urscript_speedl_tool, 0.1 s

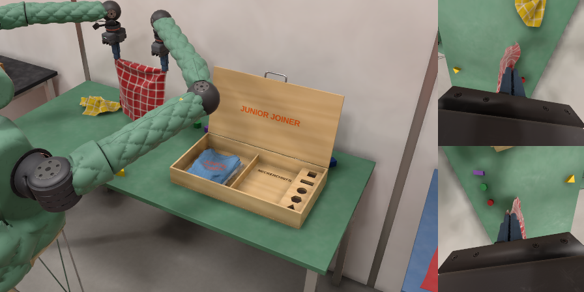R -236 809 1795, 0 100 0, -50 0 -87, 2. L -469 810 1928, 0 100 1, 50 -1 87, 2. Base. Camera 1172, 0 56 83, 100 0 0

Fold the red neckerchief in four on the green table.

speedl(in_tool([-0.038, -0.112, 0.051, 0.00, 0.00, 0.00]), a=5) # right
rq_move(245) # right
speedl(in_tool([0.041, 0.115, 0.053, -0.05, 0.02, 0.01]), a=5) # left
rq_move(244) # left
set_base([0.000, 0.000, 0.00])
